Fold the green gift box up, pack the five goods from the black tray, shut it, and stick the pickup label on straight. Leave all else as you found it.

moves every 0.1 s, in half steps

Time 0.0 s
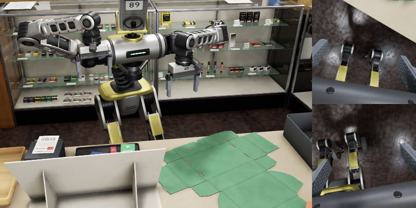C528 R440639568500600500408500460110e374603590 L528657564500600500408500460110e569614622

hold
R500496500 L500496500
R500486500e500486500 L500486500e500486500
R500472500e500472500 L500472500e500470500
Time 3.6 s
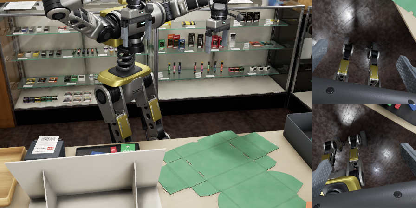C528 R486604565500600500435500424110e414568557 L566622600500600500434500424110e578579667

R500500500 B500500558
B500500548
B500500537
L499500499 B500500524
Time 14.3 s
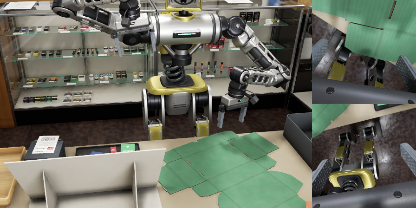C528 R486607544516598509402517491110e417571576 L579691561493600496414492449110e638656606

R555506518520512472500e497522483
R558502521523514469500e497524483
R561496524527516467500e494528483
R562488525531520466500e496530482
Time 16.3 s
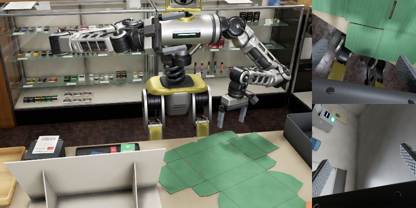C528 R524580517594477475501428570110e412606568 L579691561493600496414492449110e638656606

R494570415575538493500e506514489
R491582424572540493500e511512483
R494592435565540497500e513514479
R500598449559536503500e521516470
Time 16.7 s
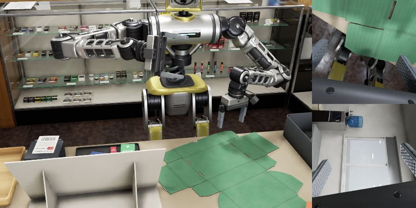C528 R523598500581497441511403520110e414609564 L579691561493600496414492449110e638656606

R508604463555532510500e531510460
R514608475547530518500e537508455
R514608483540526525500e541510453
R508610489538524530500e545518455
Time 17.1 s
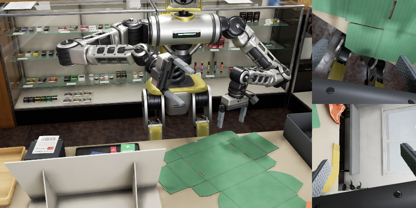C528 R525621494564530429523405480110e422612555 L579691561493600496414492449110e638656606

R494610489535524532500e545526460
R479608487534524534500e541540470
R467610490537524534500e538554479
R462608499538520530500e537562489
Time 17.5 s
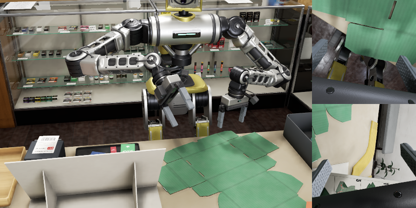C528 R522646491539563433539422451110e431621548 L579691561493600496414492449110e638656606

R459604510538516527500e530564499
R460598520538512527500e525558503
R465590530538510524500e524556507
R468584538538506521500e524554510
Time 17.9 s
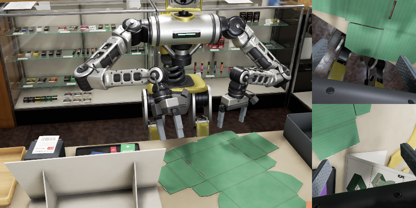C528 R513667495519586452546449427110e437634549 L579691561493600496414492449110e638656606

R470576544538504518500e521550513
R473566544535502515500e520544514
R477558545533502513500e518540516
R480550545531500511500e516536516
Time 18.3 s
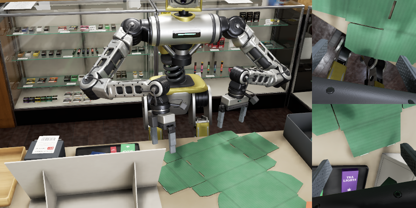C528 R507683505507597477549476416110e441644552 L579691561493600496414492449110e638656606

R483542542528498508500e514530514
R485534535524500507500e510524513
R490526530518500504500e510520510
R493518524513498504500e507516507
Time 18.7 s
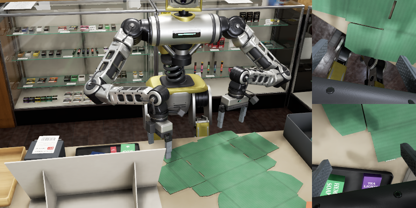C528 R504691513502600495551495414110e444650555 L579691561493600496414492449110e638656606

R494512517510498504500e506510506
R497506508
R500502503
hold
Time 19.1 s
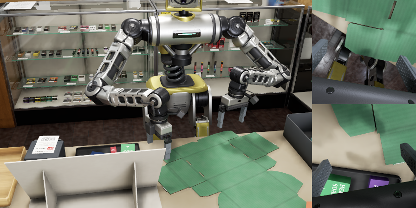C528 R503692516500600500551500414110e445651556 L579691561493600496414492449110e638656606

hold
R499504499500500500460 L500504500500500500484
R500524497501500499460 L500524497
R501546499501502499460 L500546494
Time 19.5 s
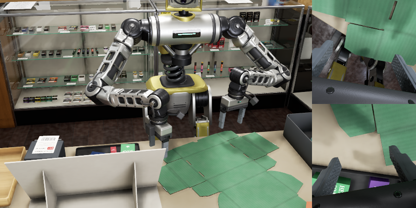C528 R503694515500600500551500414070e445652556 L579693561493600496414492449094e638656606

R503556497500502500460 L500556494500502503500
R503552497500500500468 L497552494
R510534504 L491536492
R517516508 L484516490
